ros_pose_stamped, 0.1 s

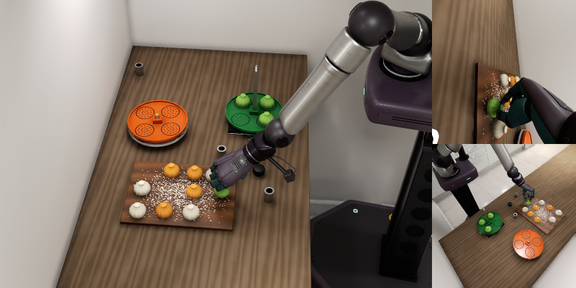R 490 391 56, 42 -28 -87, 56 83 0, 4, tips 15 31 124, 16 57 126, 6 44 71, -10 41 63, -21 39 57. Base. Camera 235 1464 1309, 17 -69 -71, -97 -24 0
pose: {position: {x: 0.4902, y: 0.3915, z: 0.0561}, orientation: {x: 0.284, y: 0.923, z: -0.074, w: 0.248}}
gripper: {position: 0.0044}
thumb: {thumb_x: 0.0146, thumb_y: 0.0311, thumb_z: 0.1242}
index: {index_x: 0.0159, index_y: 0.0568, index_z: 0.1257}
middle: {middle_x: 0.0064, middle_y: 0.0441, middle_z: 0.0714}
ring: {ring_x: -0.0098, ring_y: 0.0406, ring_z: 0.0631}
little: {little_x: -0.0209, little_y: 0.0390, little_z: 0.0575}
base: {forward: 0.0000, left: 0.0000, turn_left: 0.000}

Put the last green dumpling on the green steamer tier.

pose: {position: {x: 0.4897, y: 0.3727, z: 0.0902}, orientation: {x: 0.300, y: 0.918, z: -0.079, w: 0.246}}
gripper: {position: 0.0000}
thumb: {thumb_x: 0.0151, thumb_y: 0.0367, thumb_z: 0.1229}
index: {index_x: 0.0168, index_y: 0.0518, index_z: 0.1246}
middle: {middle_x: 0.0064, middle_y: 0.0441, middle_z: 0.0693}
ring: {ring_x: -0.0098, ring_y: 0.0407, ring_z: 0.0609}
little: {little_x: -0.0204, little_y: 0.0389, little_z: 0.0563}
base: {forward: -0.0001, left: 0.0002, turn_left: 0.000}
